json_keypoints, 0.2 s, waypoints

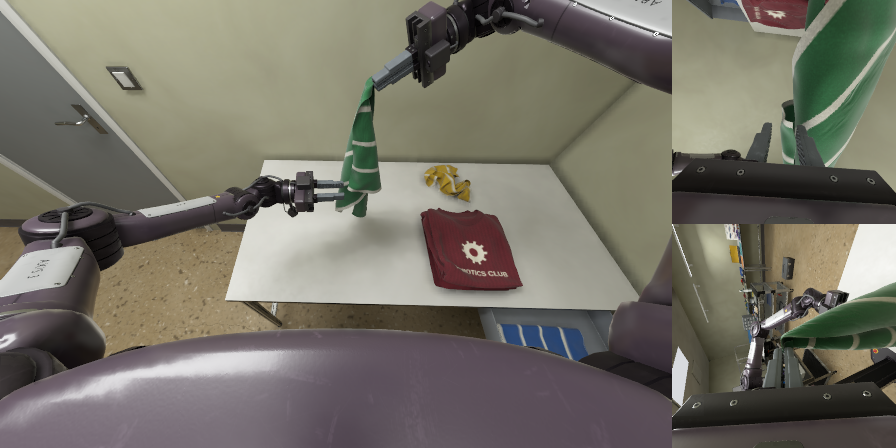R 586 -83 1424, -31 85 -43, 14 -40 -90, 2. L 542 -10 1160, 4 -100 0, 100 4 0, 32. Base. Head 0 57. Camera 128 0 1638, 54 0 -84, 0 -100 0
{"right": {"points": [622.6, -185.1, 1475.4, 584.2, -78.7, 1433.9, 587.3, -87.5, 1414.3]}, "left": {"points": [537.0, 110.4, 1160.3, 567.5, -8.5, 1160.4, 515.8, -10.5, 1160.5]}, "base": [0.0, 0.0, 0.000], "head": [0.001, 1.001]}

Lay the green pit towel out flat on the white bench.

{"right": {"points": [622.7, -185.4, 1475.5, 584.4, -79.4, 1433.2, 587.2, -87.5, 1415.1]}, "left": {"points": [535.5, 99.6, 1160.9, 564.7, -19.4, 1161.0, 516.0, -21.3, 1160.9]}, "base": [0.1, -0.2, 0.000]}
